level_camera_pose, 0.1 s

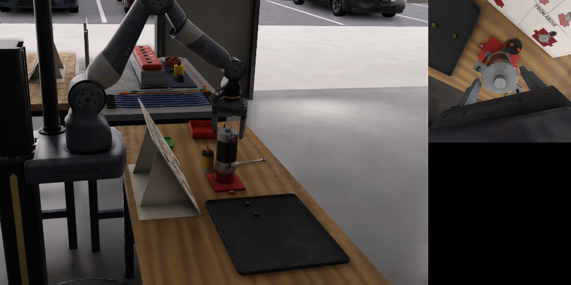R 73 591 1610, -1 100 0, -91 -1 42, 88. Base. Camera 783, 2 36 93, 100 -4 0
R518648653499600500409499542088 B500500500

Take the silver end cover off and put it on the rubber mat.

R518649652499600500409499542088
